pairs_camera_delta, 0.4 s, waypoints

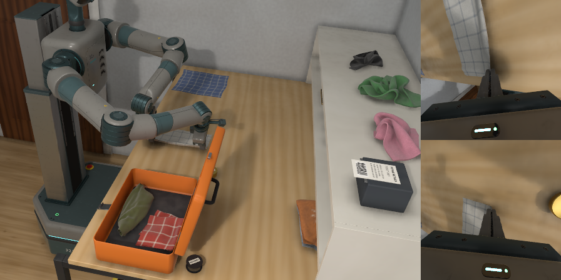R -33 27 1786, 2 50 87, -19 85 -49, 2. L -257 -8 1812, 2 50 87, -19 85 -49, 3. Base. Camera 1068, 6 -82 -57

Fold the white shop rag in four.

R: position x=+0 y=+2 z=+0 rotation rx=+0.7 ry=-0.1 rz=+0.2 grip=-2 | L: position x=+0 y=+2 z=-1 rotation rx=+0.4 ry=+0.1 rz=-0.1 grip=+3 | base forward=+0 left=+0 turn_left=+0.0
